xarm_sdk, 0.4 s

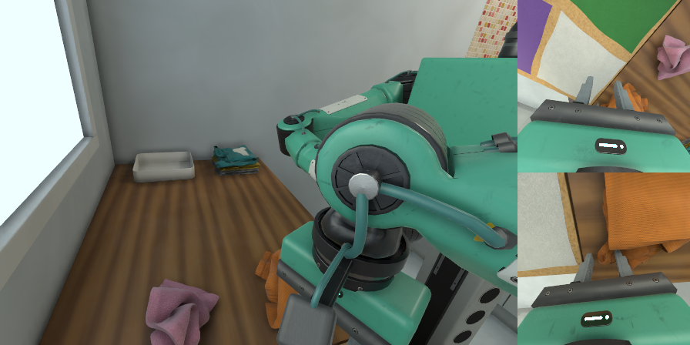R 410 168 801, 2 -5 -100, 28 -96 6, 41. L 582 320 965, 0 -1 -100, 55 -84 1, 40. Base. Camera 697 457 1227, -21 -89 -41, -98 19 8
right.set_servo_cartesian([410.4, 168.4, 800.8, 176.8, -0.2, 16.2])
right.set_gripper_position(317)
left.set_servo_cartesian([581.6, 320.2, 964.8, 179.6, 0.4, 33.2])
left.set_gripper_position(310)
base.move(0.0, 0.0, 0.0)

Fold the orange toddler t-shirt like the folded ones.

right.set_servo_cartesian([410.1, 168.8, 798.1, 176.8, -0.2, 16.2])
left.set_servo_cartesian([581.6, 320.1, 964.8, 179.6, 0.5, 33.2])
base.move(-0.1, 0.0, 0.0)
